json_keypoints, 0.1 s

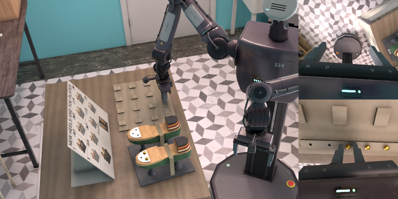R 82 -511 852, 0 1 -100, -76 -66 0, 24. L 510 35 1109, 0 0 -100, 0 -100 0, 110. Base. Camera 1447 171 2241, -64 -36 -67, -43 90 -8
{"right": {"points": [82.0, -511.6, 972.5, 98.4, -496.7, 852.6, 65.4, -525.4, 852.4]}, "left": {"points": [510.6, 34.7, 1228.6, 510.5, -30.1, 1108.5, 510.5, 99.9, 1108.7]}, "base": [0.0, 0.0, 0.000]}

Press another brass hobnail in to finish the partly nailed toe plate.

{"right": {"points": [82.1, -512.2, 972.4, 89.5, -505.0, 852.4, 74.4, -518.1, 852.4]}, "left": {"points": [510.5, 34.3, 1228.7, 510.4, -30.5, 1108.6, 510.4, 99.5, 1108.8]}}
